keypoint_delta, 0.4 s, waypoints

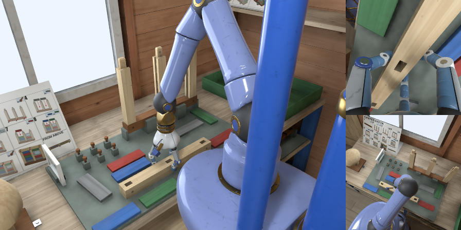R -41 700 804, 0 100 0, -63 0 77, 51, tips 0 -31 148, 29 20 147, -29 20 148. Base. Camera 1519, -2 53 85, 100 3 0

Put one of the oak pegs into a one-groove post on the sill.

R500502500492500510508501491t500502499i500498500m499498500 B500500500
